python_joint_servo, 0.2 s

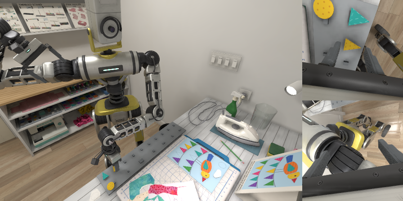R joints 137 96 -72 134 -16 105 -139, 127 -242 1264, -8 55 -83, 48 -71 -52, 110. L joints 35 -2 -68 81 32 -96 4, 342 -73 800, 0 0 -100, -90 -44 0, 54. Torso joints 477. Base. Camera 832 -7 1489, -81 24 -54, 29 96 -2
right.servo_j([2.390, 1.675, -1.264, 2.347, -0.281, 1.839, -2.426])
right.gripper.move(0.110)
left.servo_j([0.614, -0.039, -1.193, 1.418, 0.559, -1.684, 0.078])
left.gripper.move(0.054)
torso.move(0.477)
base.move(0.000, 0.000, 0.000)

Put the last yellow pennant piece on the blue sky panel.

left.servo_j([0.605, -0.042, -1.201, 1.387, 0.550, -1.652, 0.069])
